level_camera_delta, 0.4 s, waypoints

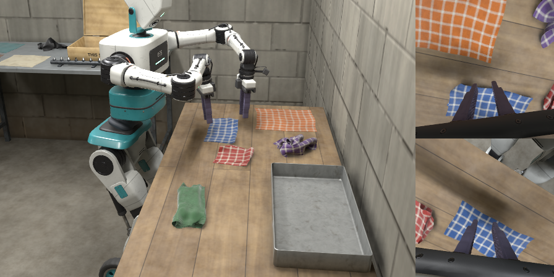R 2 803 2001, 11 99 2, -25 1 97, 37. L 161 803 2063, -4 100 -1, 25 0 -97, 36. Base. Camera 876, 0 41 91, 100 0 0

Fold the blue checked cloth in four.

R500509538502541495500 L477508464500540499501 B500500500
